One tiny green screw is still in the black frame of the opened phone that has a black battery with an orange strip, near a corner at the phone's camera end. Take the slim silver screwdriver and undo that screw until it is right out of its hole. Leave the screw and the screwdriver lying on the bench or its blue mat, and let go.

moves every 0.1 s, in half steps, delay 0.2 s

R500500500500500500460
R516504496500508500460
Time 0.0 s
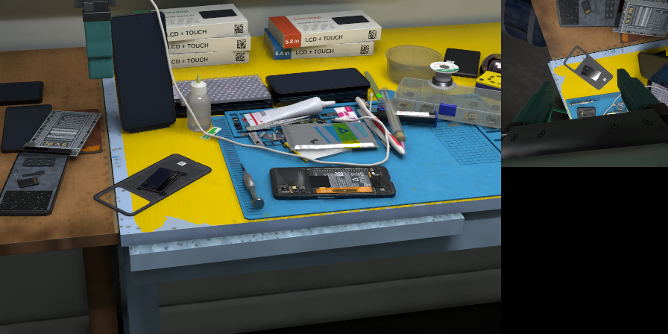C530 R456605494500600500481500598094e405483485

R542510489500522500460
R567516485500536500460
R583520482500548500460
R592526479500556500500
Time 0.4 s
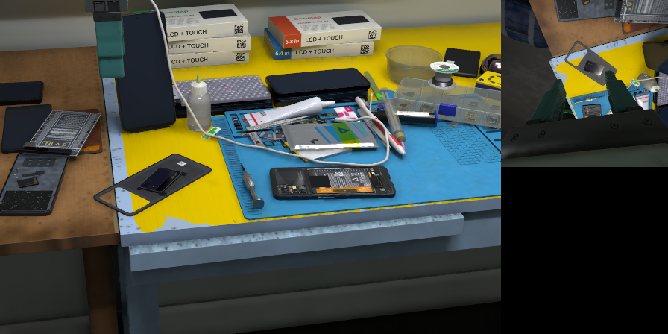C530 R464607492500600500496500600047e410487485

R596532478500562500500
R593538478500568500500
R591544478499574499500
R579548480500576497500
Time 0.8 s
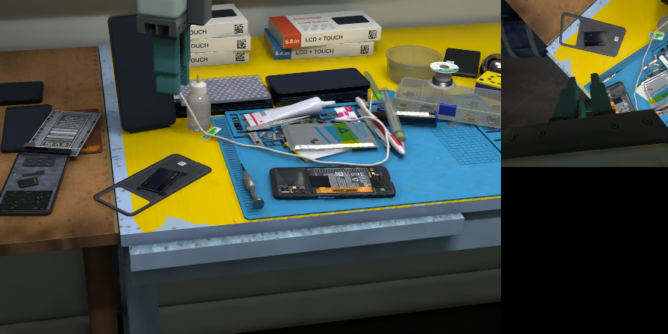C530 R482613488499600500534500594021e420497487

R569552485500576497500
R558554487499574499500
R545552492500572500500
R531550492501562499500
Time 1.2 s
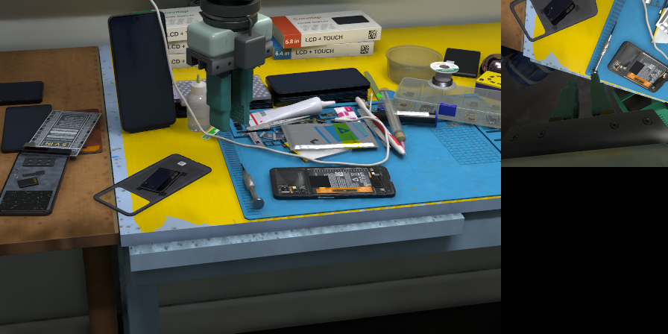C530 R499625484499600500583501556021e433518490

R520548494500550497500
R511542497499532499500
R507534499500514500500
R503522500
